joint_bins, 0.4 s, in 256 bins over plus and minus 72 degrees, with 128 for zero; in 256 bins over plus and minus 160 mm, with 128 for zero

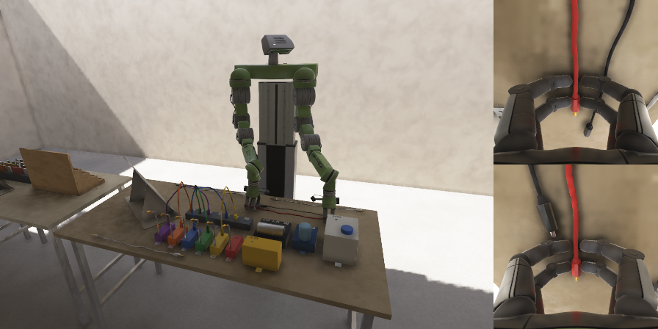R joints -26 0 59 20 27 -98 60, 490 -9 -2, -1 -6 -100, 100 -6 0, 11, tips 19 -14 130, 18 14 130, -18 14 131, -18 -14 131. L joints 24 2 52 29 26 -97 6, 503 406 0, 0 7 -100, -100 0 0, 11, tips 18 14 131, 18 -13 131, -18 -14 132, -18 14 132. Torso joints 777. Base. Camera 1796 406 827, -88 -30 -38, -31 95 -3

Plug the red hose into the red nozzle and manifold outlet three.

128 128 128 128 128 128 128 2 128 131 128 128 123 128 128 131 128 128 126 128 128 129 127 128 128 128 128 0 128 124 128 128 132 128 128 125 127 128 130 127 128 128 128 128
